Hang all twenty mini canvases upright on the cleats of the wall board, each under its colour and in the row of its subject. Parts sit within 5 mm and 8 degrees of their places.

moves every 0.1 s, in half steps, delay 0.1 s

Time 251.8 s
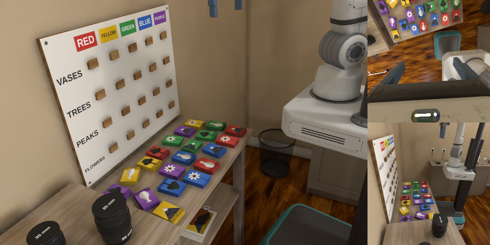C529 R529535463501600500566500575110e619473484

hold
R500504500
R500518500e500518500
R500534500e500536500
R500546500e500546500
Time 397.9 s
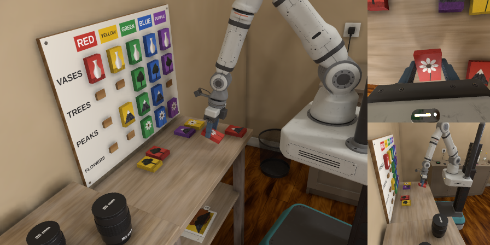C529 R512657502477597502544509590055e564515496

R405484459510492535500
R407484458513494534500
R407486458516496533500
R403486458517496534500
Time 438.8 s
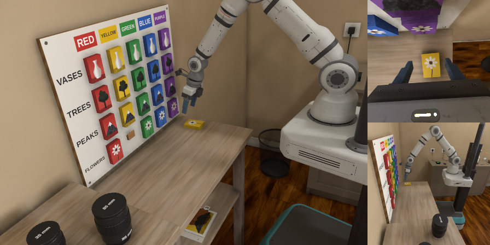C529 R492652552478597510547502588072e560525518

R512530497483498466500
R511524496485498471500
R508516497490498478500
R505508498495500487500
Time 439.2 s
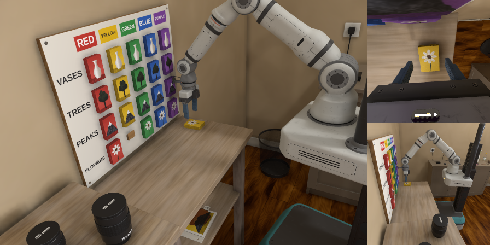C529 R494658551503600497547501588072e553534522

hold
hold
hold
R500530500
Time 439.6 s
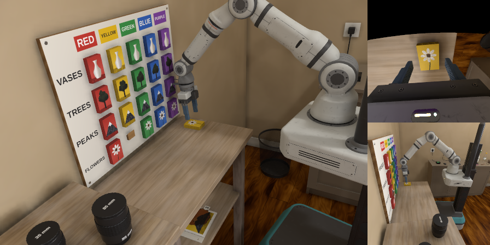C529 R495659551509600495547500588072e551537523

R500558500
R498562499
R500542500499500502482
R500522500
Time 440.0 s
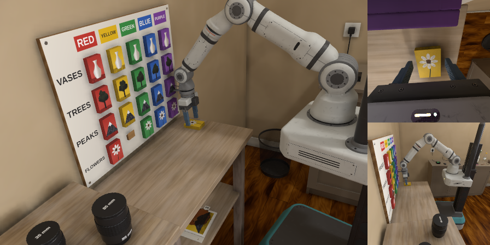C529 R495668551509600495547500588072e548542524

R502510501
R500504500
hold
hold
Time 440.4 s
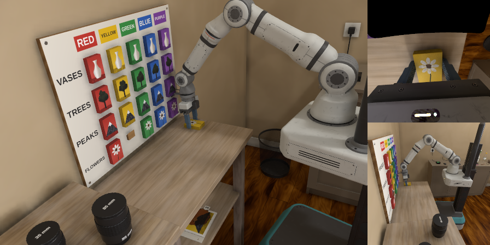C529 R495671551508600495547501588059e547544525

hold
hold
hold
R500468500508500512500
R496440498513500524500
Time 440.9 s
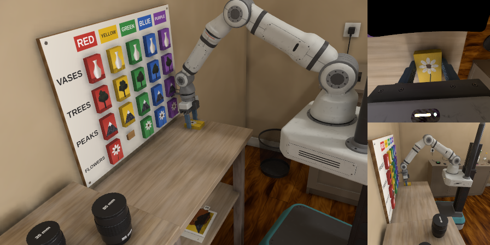C529 R495671551507600495547501588055e547544525

R484434482514500533500
R469452466510502535500
R455468453508502535500
R452474445508500535500
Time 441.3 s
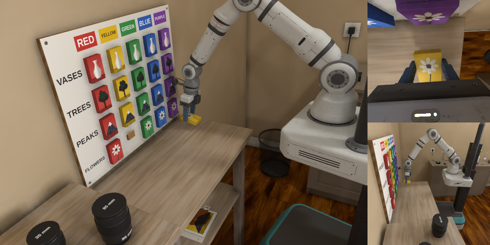C529 R490659546483598505547504588055e554531519

R450478440510498535500
R449480439511498534500
R449484437514500533500
R448484437516500533500
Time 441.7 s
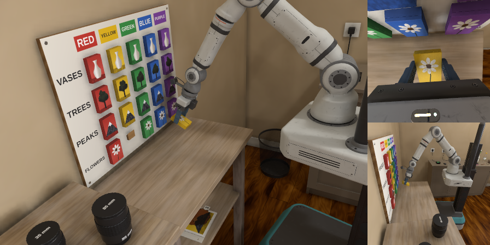C529 R479655534459591512545509589055e555526510

R446484436516500533500
R446484436516500532500
R448486437518500532500
R449486439518500532500
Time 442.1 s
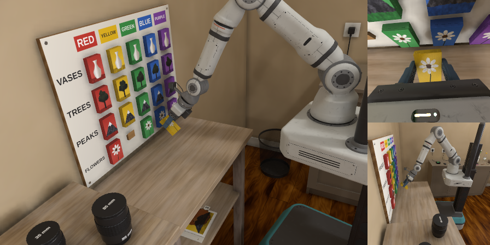C529 R468652520439576522543508590055e552527500

R450488442519500531500
R451486445521502531500
R453486444521504531500
R454486446520504529500
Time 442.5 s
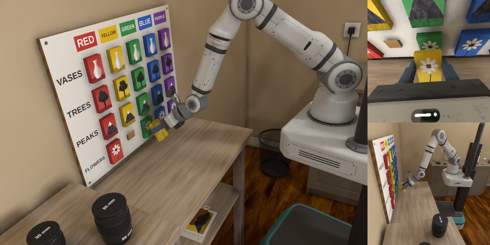C529 R457649508424556533543505590055e545532489

R455488449520504529500
R456488451519504531500
R457490454519506531500
R459488459519508531500
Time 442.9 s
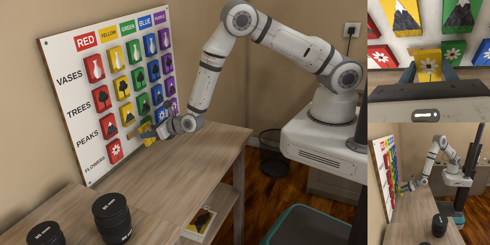C529 R448647497416534542545501589055e539542478

R466490469514508526500
R475494482509506519500
R487496494504504511500
hold
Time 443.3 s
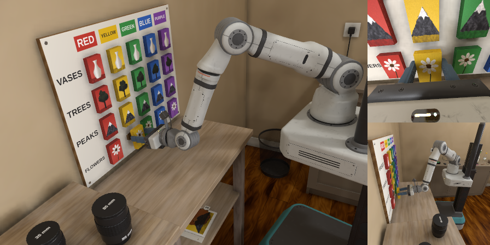C529 R441645492414516549550501587055e533553471

hold
hold
R482498510502500501500
R468498516
R469502519
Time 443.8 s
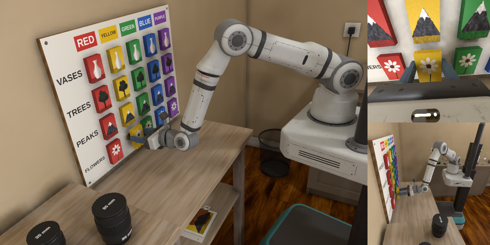C529 R440645492414514550550501586055e533555471

R478506514
R487516509
R491524505
R496518500
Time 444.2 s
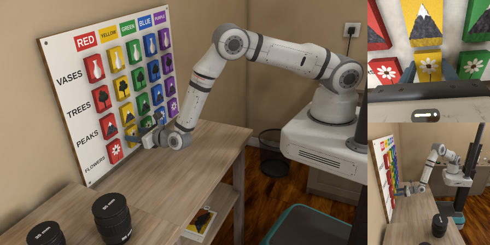C529 R435646495414514550551501586055e531558473

hold
hold
R502500501500500500517
hold
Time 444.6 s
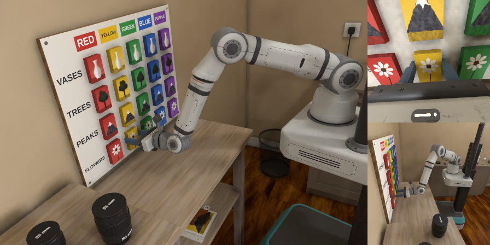C529 R434649496414514550551501586055e530560473

hold
hold
hold
hold
R522494486
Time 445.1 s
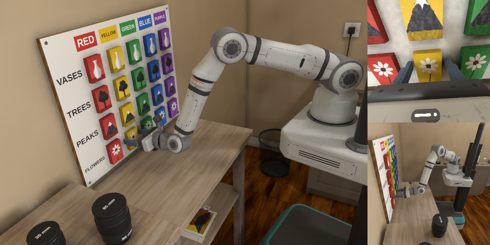C529 R434649496414514550551501586072e530560473

R546490471500500500538
R563478463
R568468463499500497500
R566458462
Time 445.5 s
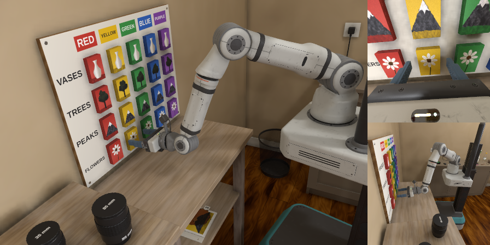C529 R442647491414514550550501586084e533555469

R562452465500500500500
R550456472501500503500
R536466479
R518482489
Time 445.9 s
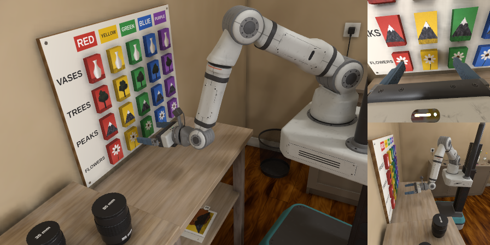C529 R455638483414514549550501587110e540544464

R506494496
hold
hold
hold
